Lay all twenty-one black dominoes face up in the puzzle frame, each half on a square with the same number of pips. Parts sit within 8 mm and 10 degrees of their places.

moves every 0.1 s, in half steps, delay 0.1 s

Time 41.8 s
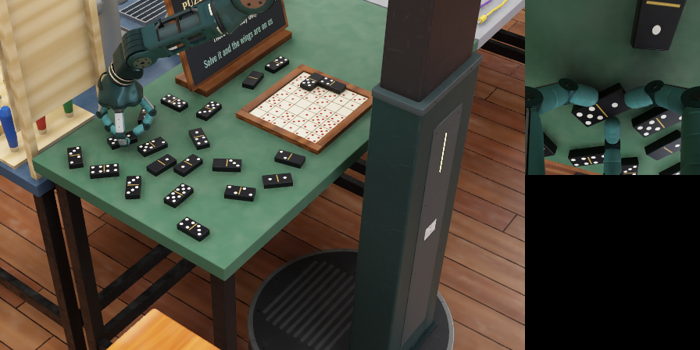C540 R425786632505599491586491450032t500475639i519511637m479512640e494694631

hold
hold
Ri501500500m503498498
hold
hold
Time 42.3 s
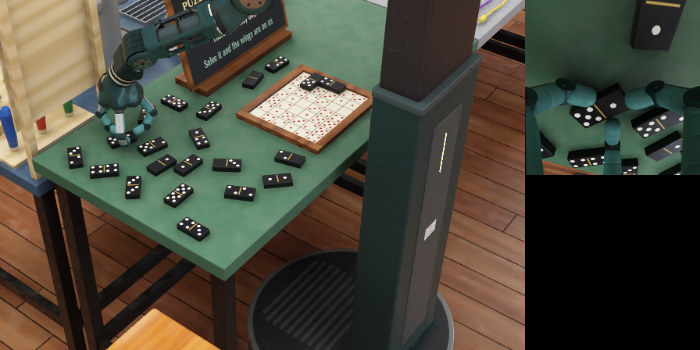C540 R425787632505599491586491450033t500473636i520512635m479512636e494694631

R500490502
R502478502
R510468503
R521460504500506500500
R535458508502534504500
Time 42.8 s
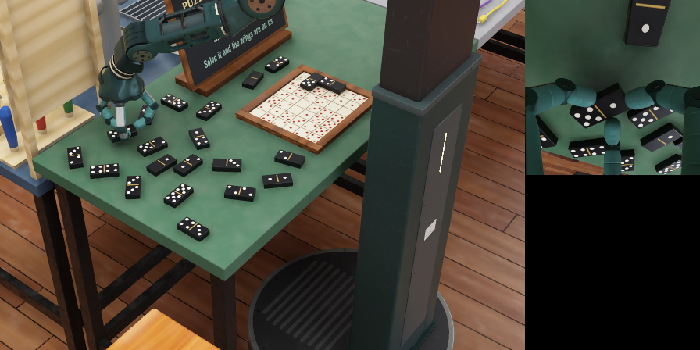C540 R427780633505599491585491448033t500473636i520512635m479512636e501698632

R546460513507566505500
R556468516507590507500
R560476515505602511500
R562486517503606512500
R562492517499606512500i499499500m502498499
